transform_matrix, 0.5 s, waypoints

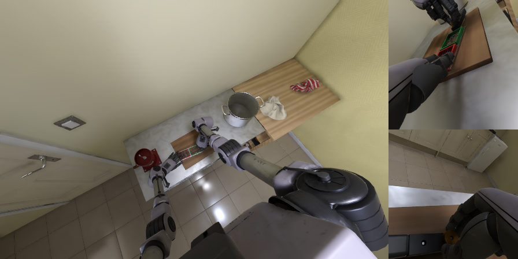R 374 -217 47, 0 0 -100, -71 71 0, 18, tips 15 30 124, 22 63 125, 5 63 124, -11 40 63, -27 37 57. L 373 46 -8, 7 -14 -99, -38 91 -15, 29, tips 55 -104 74, 30 -143 97, 5 -153 102, -20 -144 97, -43 -118 90. Base. Head -32 69. Camera 208 -30 1006, 31 -19 -93, -53 -85 0
right matrix: -0.705 -0.709 0.002 0.374 -0.709 0.705 -0.001 -0.217 -0.001 -0.002 -1.000 0.047; gripper: 0.018; thumb: 0.015 0.030 0.124; index: 0.022 0.063 0.125; middle: 0.005 0.063 0.124; ring: -0.011 0.040 0.063; little: -0.027 0.037 0.057
left matrix: -0.924 -0.377 0.070 0.373 -0.383 0.914 -0.136 0.046 -0.013 -0.152 -0.988 -0.008; gripper: 0.029; thumb: 0.055 -0.104 0.074; index: 0.030 -0.143 0.097; middle: 0.005 -0.153 0.102; ring: -0.020 -0.144 0.097; little: -0.043 -0.118 0.090
base: 0.000 0.000 0.000
head: -0.557 1.201

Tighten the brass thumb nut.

right matrix: -0.999 -0.052 0.003 0.372 -0.052 0.999 0.000 -0.216 -0.003 0.000 -1.000 0.047; gripper: 0.003; thumb: 0.018 0.054 0.115; index: 0.021 0.052 0.121; middle: 0.005 0.054 0.121; ring: -0.011 0.040 0.058; little: -0.027 0.038 0.053
left matrix: -0.921 -0.387 0.040 0.369 -0.389 0.917 -0.090 0.049 -0.002 -0.098 -0.995 -0.015; gripper: 0.014; index: 0.030 -0.144 0.096; middle: 0.004 -0.132 0.120; ring: -0.021 -0.144 0.097; little: -0.045 -0.122 0.085
